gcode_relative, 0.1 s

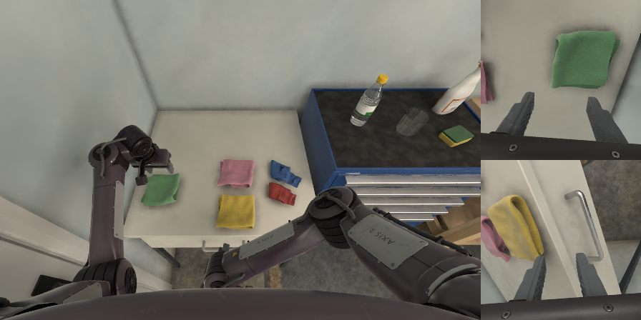R 305 54 865, 66 -2 -76, -72 28 -63, 36. L 551 277 989, 21 0 -98, 1 100 0, 63. Base. Head 0 54. Camera 128 2 1643, 58 0 -81, 0 -100 0

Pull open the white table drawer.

T1 G91 G1 X2.5 Y2.9 Z-0.1 A-2.4 B-0.3 C2.9 S30.4
T2 G91 G1 X-0.2 Y1.2 Z4.1 A-0.3 B0.0 C0.0 S63.5
